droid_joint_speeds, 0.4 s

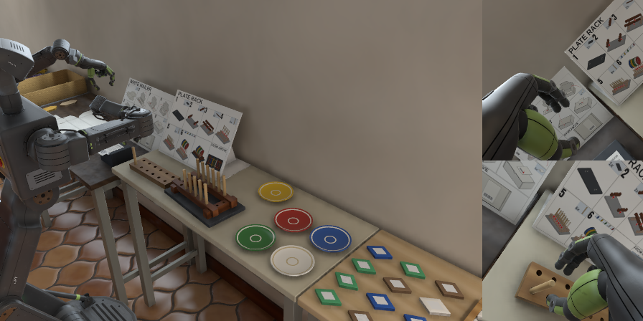R joints 86 -3 -93 89 -131 91 -82, 468 122 140, 0 0 -100, 100 -7 0, 36, tips 15 21 124, 24 72 125, 6 72 125, -10 40 66, -22 39 59. L joints 96 73 -67 116 81 -73 30, 480 291 347, 17 -5 -98, -95 25 -18, 44, tips 15 -17 124, 24 -76 126, 6 -76 125, -10 -40 66, -22 -39 59. Torso joints 471. Base. Camera -357 -1463 998, 59 64 -49, 72 -69 -3

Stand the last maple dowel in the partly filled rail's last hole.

[-0.03, -0.01, -0.03, -0.03, -0.03, -0.04, 0.01, 0.72, 0.000, 0.014, 0.000, 0.001, -0.012, 0.000, 0.000, -0.010, 0.000, 0.000, 0.000, 0.000, 0.000, 0.000, 0.000, 0.00, 0.00, 0.00, 0.00, 0.00, 0.00, -0.01, 0.54, 0.000, 0.000, 0.000, 0.000, 0.000, 0.000, 0.000, 0.000, 0.000, 0.000, 0.000, 0.000, 0.000, 0.000, 0.000, 0.000, 0.000, 0.000, 0.000]
